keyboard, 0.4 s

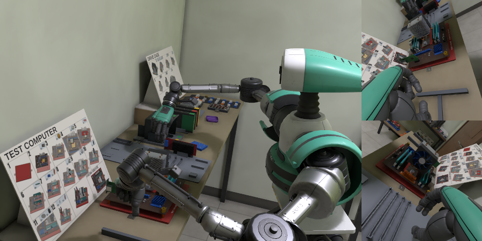R -16 632 1449, -7 100 -6, -33 -8 -94, 27, tips 15 26 125, 24 68 125, 6 68 126, -10 40 66, -22 39 59. L -68 599 865, 1 100 0, 15 0 -99, 8, tips 17 -31 106, 18 -64 108, 6 -44 74, -10 -40 66, -22 -39 60. Base. Camera 1565, 3 35 94, 100 -10 0

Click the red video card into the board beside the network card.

R> d74 f5 w54 l2 x1
